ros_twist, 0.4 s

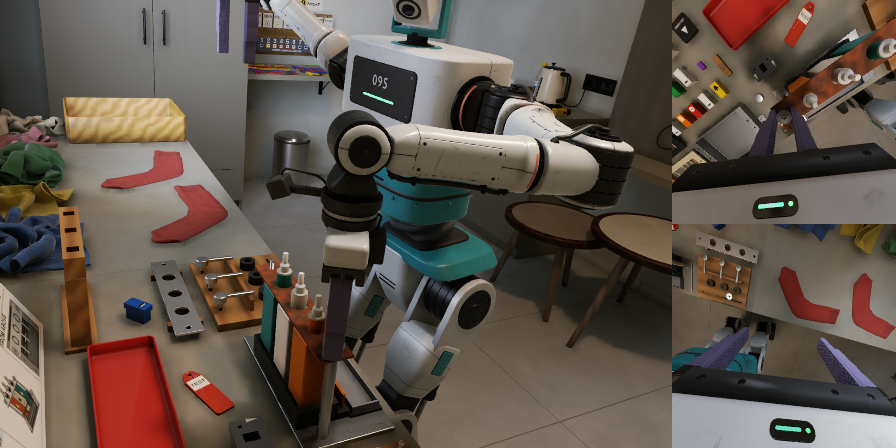R 330 -283 1194, 0 0 -100, 0 -100 0, 128. L 490 410 944, 0 0 -100, -58 -81 0, 27. Base. Camera 845 884 1362, -53 -75 -40, -84 54 10

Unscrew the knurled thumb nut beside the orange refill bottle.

right_twist: {linear: {x: 0.000, y: 0.000, z: 0.000}, angular: {x: 0.00, y: 0.00, z: 0.00}}
right_gripper: {position: 0.128}
left_twist: {linear: {x: 0.000, y: 0.000, z: 0.000}, angular: {x: 0.00, y: 0.00, z: -0.08}}
left_gripper: {position: 0.037}
cmd_vel: {linear: {x: 0.000, y: 0.000}, angular: {z: 0.000}}
